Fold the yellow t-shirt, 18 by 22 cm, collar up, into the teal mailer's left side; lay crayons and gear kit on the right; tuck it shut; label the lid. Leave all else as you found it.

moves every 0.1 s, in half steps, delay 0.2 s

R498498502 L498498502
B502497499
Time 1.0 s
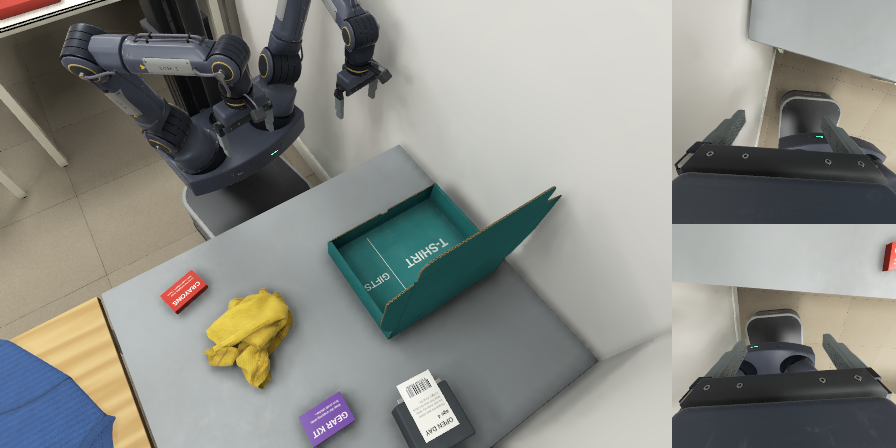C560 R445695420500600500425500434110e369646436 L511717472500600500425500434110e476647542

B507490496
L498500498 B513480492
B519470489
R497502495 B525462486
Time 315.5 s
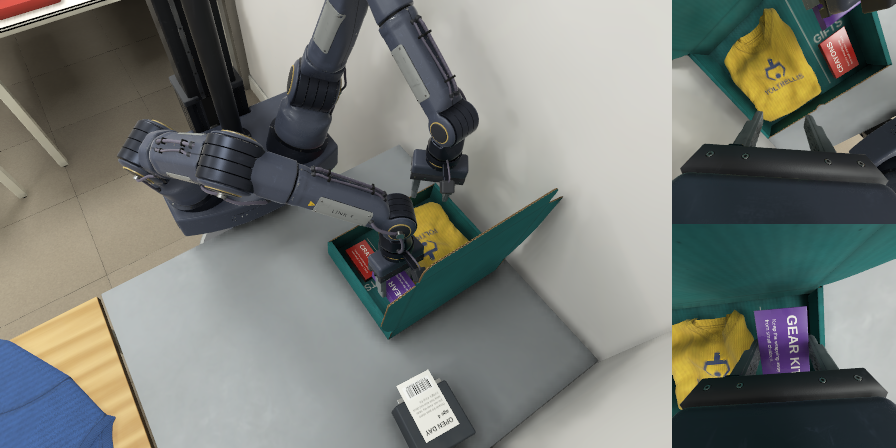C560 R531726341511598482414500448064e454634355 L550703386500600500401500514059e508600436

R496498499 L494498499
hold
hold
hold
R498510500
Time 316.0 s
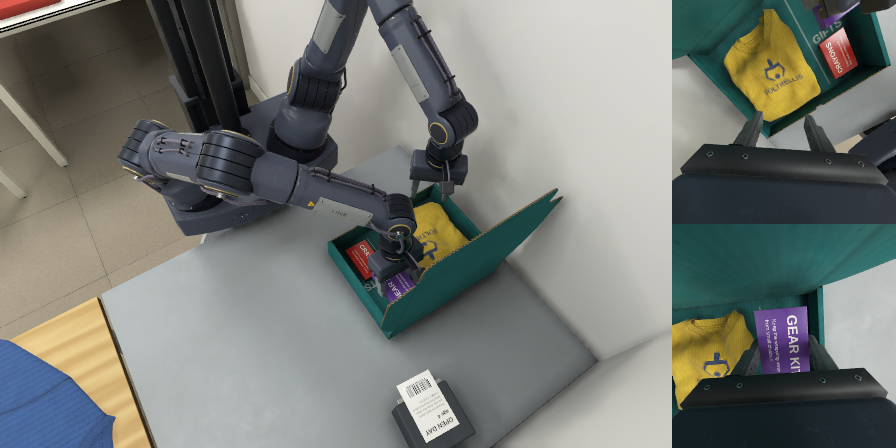C560 R531726341511598482414500448064e454634355 L550703386500600500401500514059e508600436

R498524500
R498530498
R500530500
R500530500
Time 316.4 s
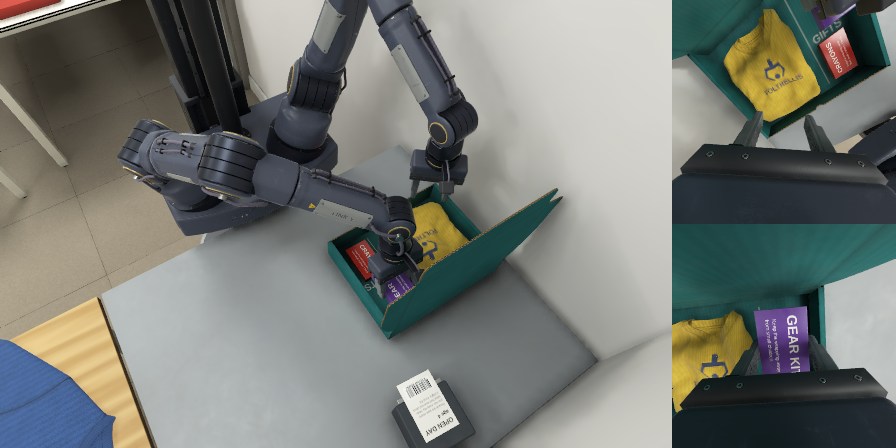C560 R531729341511598482414500448064e455636355 L550703386500600500401500514059e508600436

R498530500
R500528498
R500528500e506522489
R498524500e504520489
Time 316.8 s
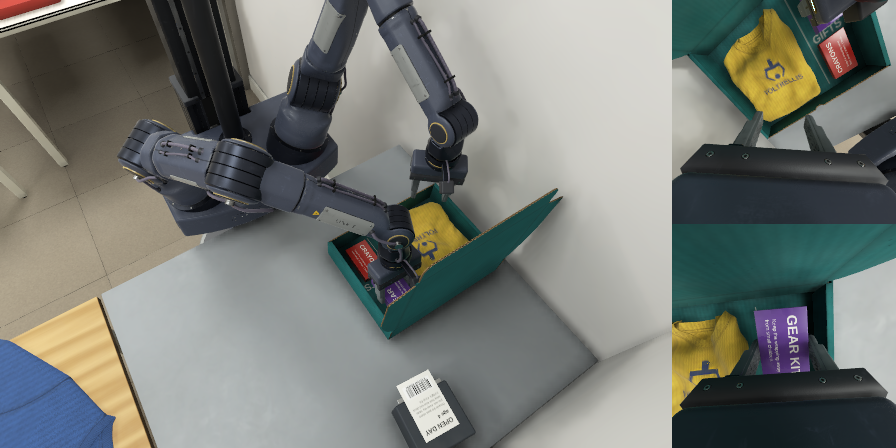C560 R531736340511598482414500448064e457639354 L550703386500600500401500514059e508600436

R498516500e503512494
R498514502e504510499
R498514500e504510499
R498514500e504510499
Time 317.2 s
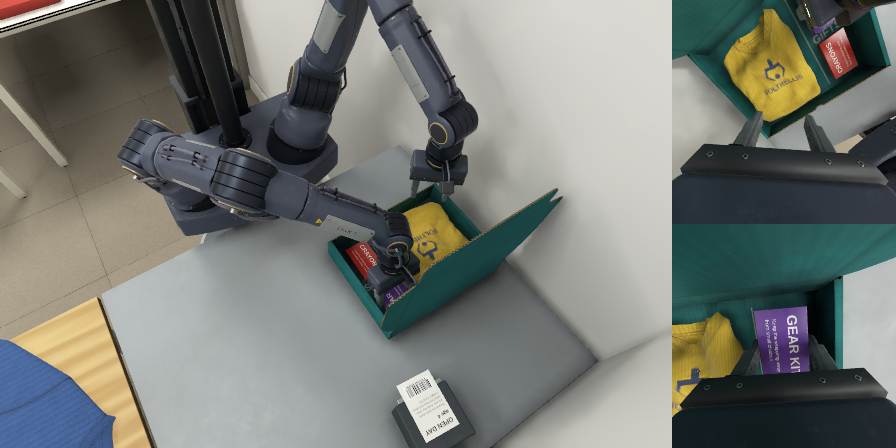C560 R532742340511598482414500448064e459643353 L550703386500600500401500514059e508600436

R498512500e504510499
R498508502e502506500
Re502504500
hold
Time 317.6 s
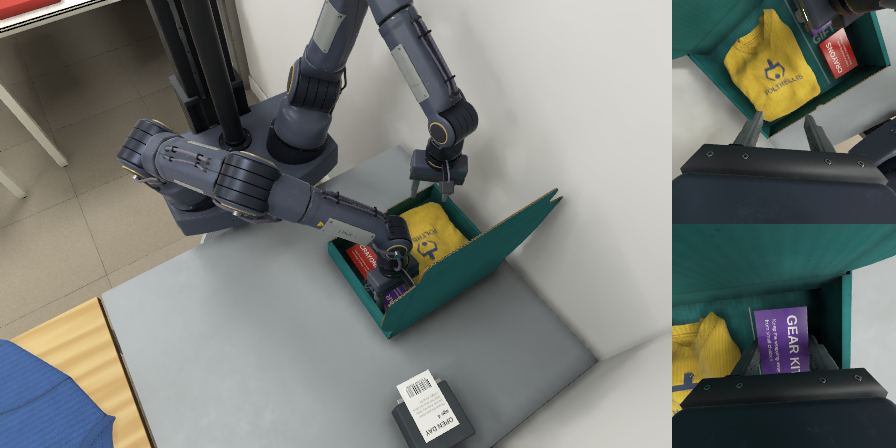C560 R532745340511598482414500448064e460645353 L550703386500600500401500514059e508600436

hold
R498498500500500500510
hold
hold
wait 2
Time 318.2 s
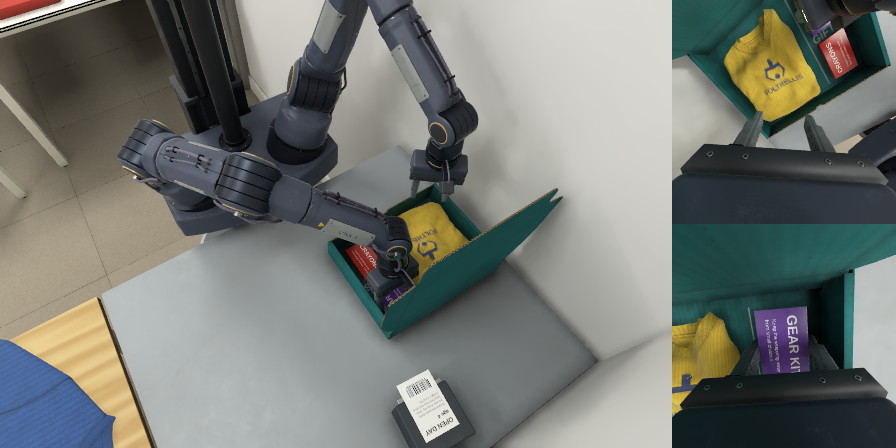C560 R532746340510598482414500448064e460645353 L550703386500600500401500514059e508600436

hold
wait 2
R498488502
R497478504
R497474504
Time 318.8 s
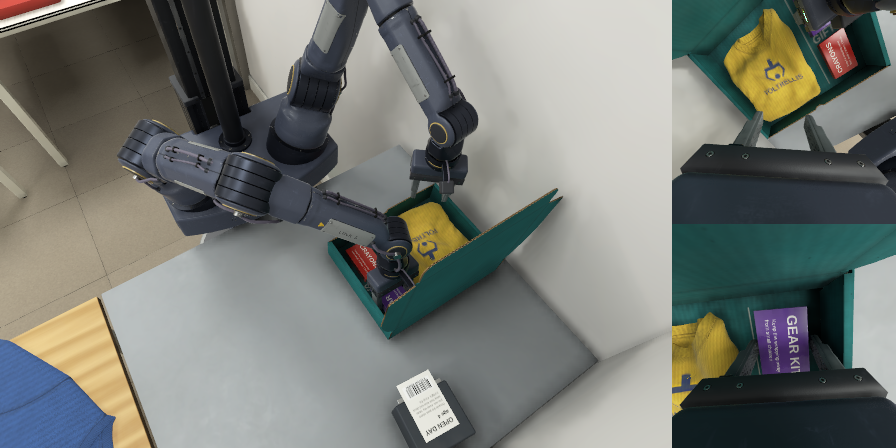C560 R532745340510598482414500448074e460645353 L550703386500600500401500514059e508600436

R498474502
R498474502
R497472504
R495464505500500498500
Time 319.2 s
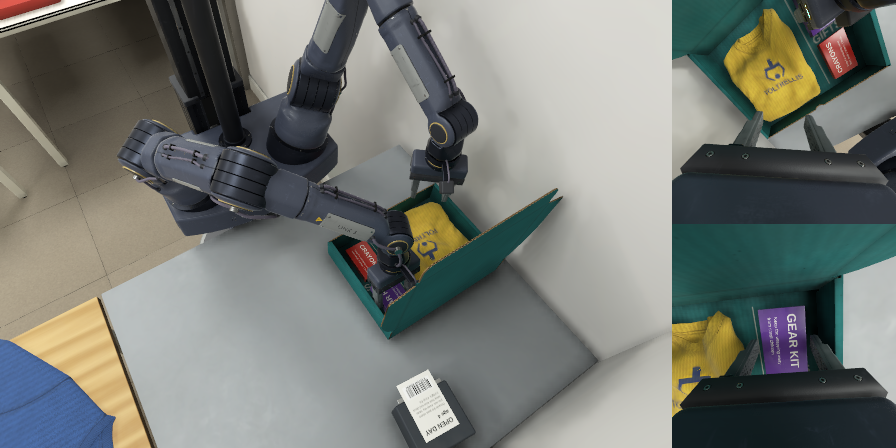C560 R532740340510598482414500448074e459642353 L550703386500600500401500514059e508600436

R495456507498500498500
R492452509
R494452509498498500500
R494454509496498497500
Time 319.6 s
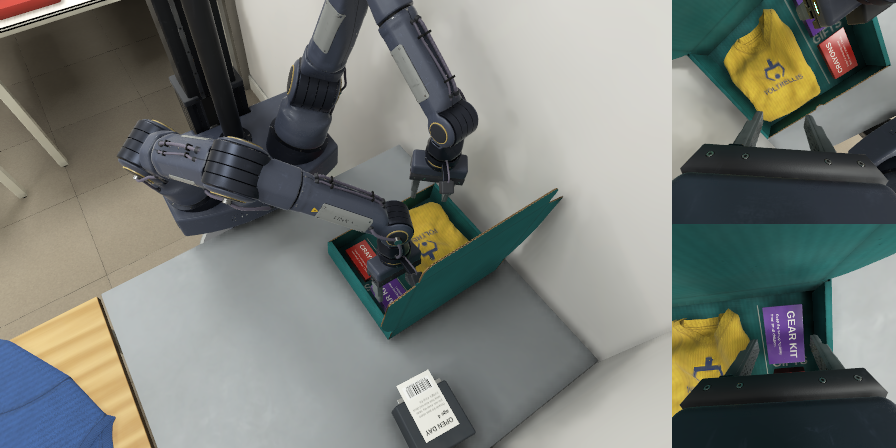C560 R531732342511598481414500448074e456637354 L550703386500600500401500514059e508600436

R492454509494498497500
R484452511489500494500
R473452515484500489500
R469452517480500486500
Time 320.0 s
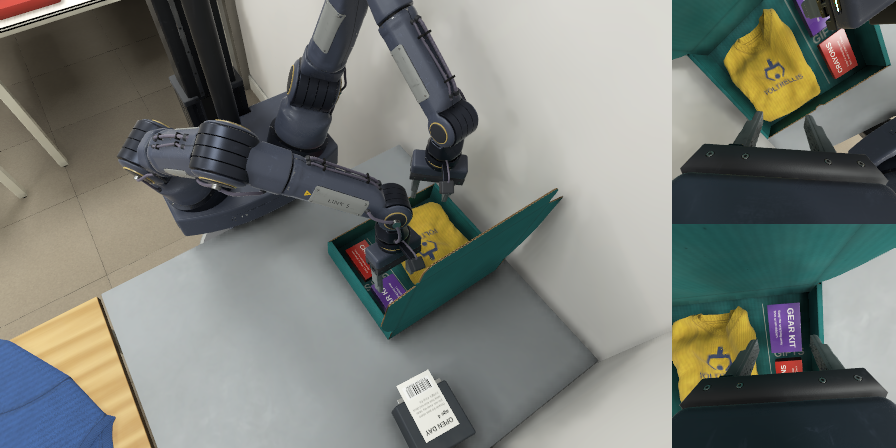C560 R530722343514597478415500447074e453631357 L550703386500600500401500514059e508600436

R471458515480500488500
R482474509487500494500
R493490503496500497500
hold
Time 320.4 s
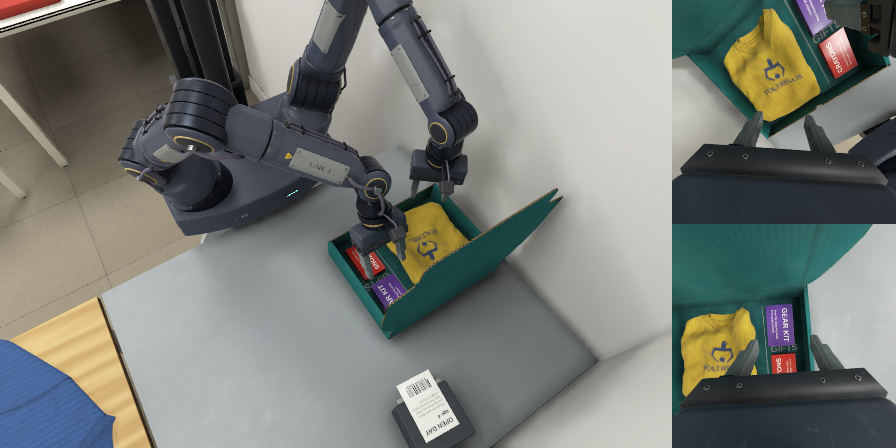C560 R524713347522591465415500447074e445618365 L550703386500600500401500514059e508600436

hold
R485516491506500503496
R473532483511500506500
R468538476513500508500
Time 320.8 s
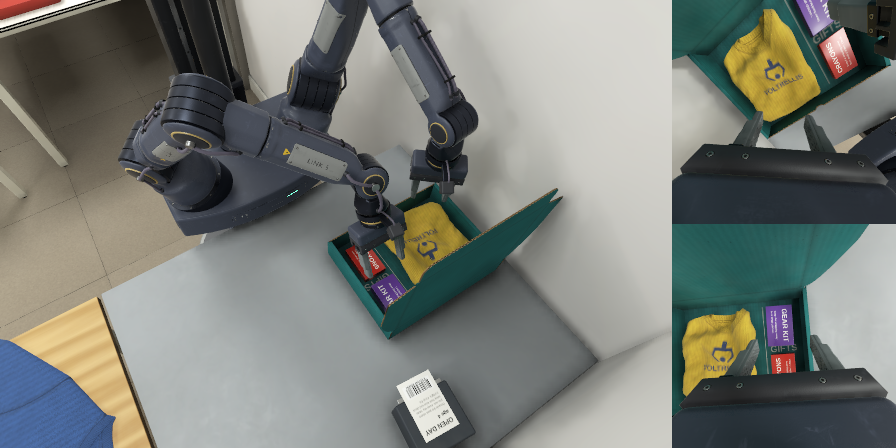C560 R524713347522591465415500447074e445617366 L550703386500600500401500514059e508600436

R467536478513498508500
R469536478513498508500e490524455
R469536480513500508496
R480534486
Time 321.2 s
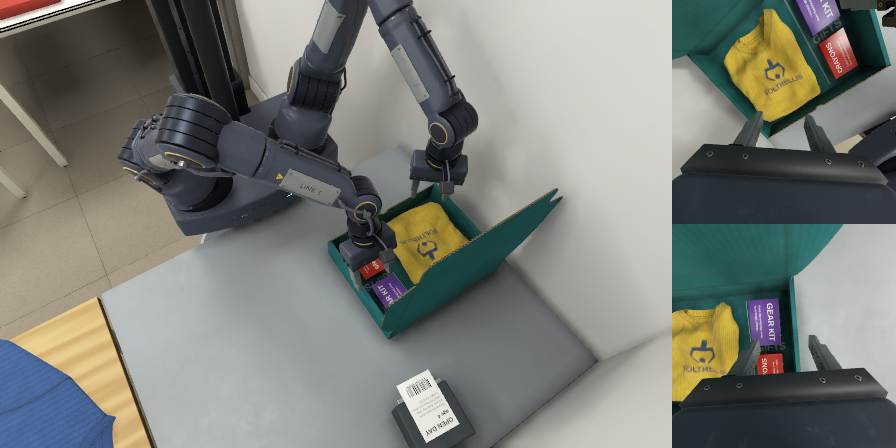C560 R517721342517595473416500446070e443620359 L550703386500600500401500514059e508600436

R491530494502500500496
R496526497
R496526497500500500496
R496526497
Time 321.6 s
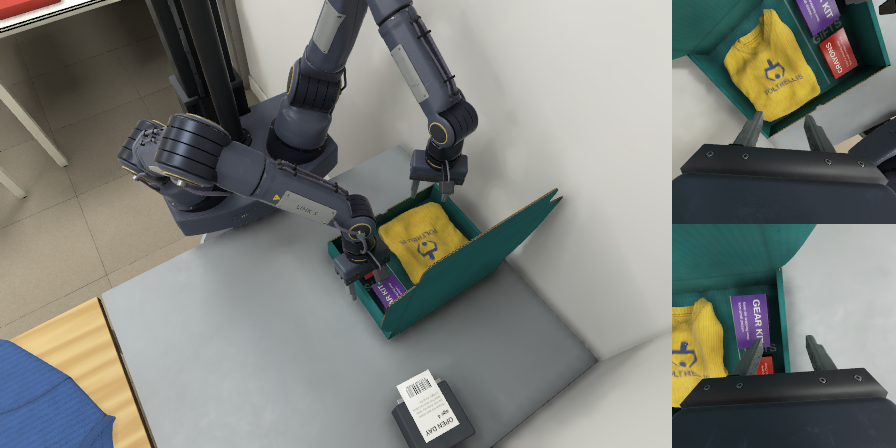C560 R514728339514597478415500447062e443624353 L550703386500600500401500514059e508600436

R498524500500500500496
R498524502
R498520500500500500496
R498514500
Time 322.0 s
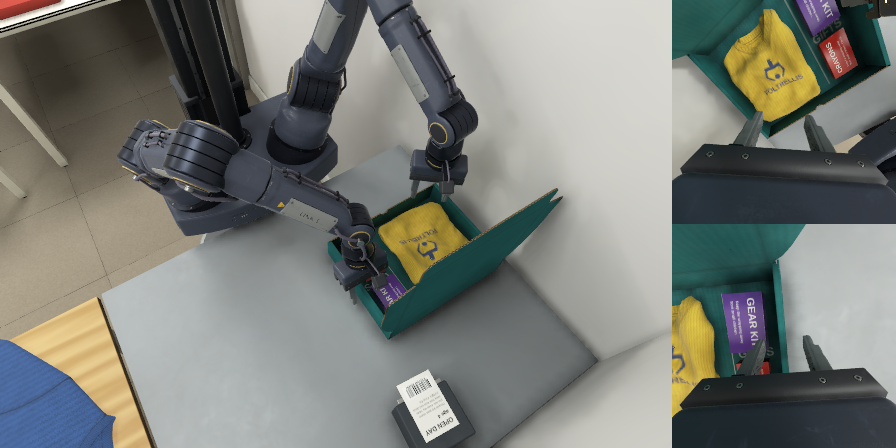C560 R514734339514597478415500447054e445627352 L550703386500600500401500514059e508600436

R498504500500500500496
R498498502
R498496502500500500496
hold
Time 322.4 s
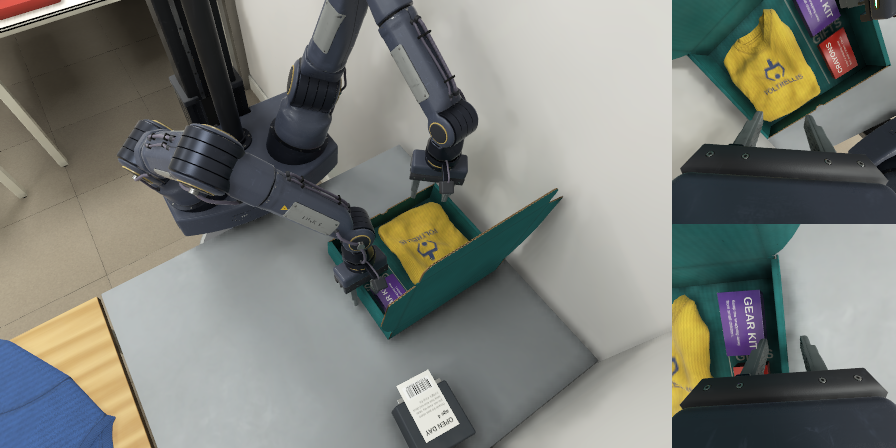C560 R514737339514597478415500447046e447629352 L550703386500600500401500514059e508600436

R498498502500500498496
hold
R498500500500500500496
hold
